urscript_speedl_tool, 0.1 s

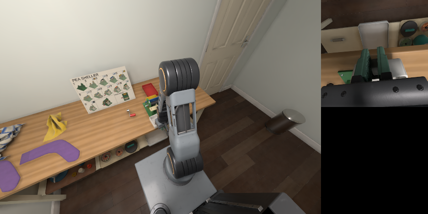R 16 692 376, -1 100 0, -86 -1 -52, 13. Base. Camera 756, 0 78 63, 100 0 0

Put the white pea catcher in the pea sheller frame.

speedl(in_tool([0.008, -0.175, 0.019, 0.00, 0.02, -0.17]), a=5)
rq_move(255)
set_base([0.000, 0.000, 0.00])
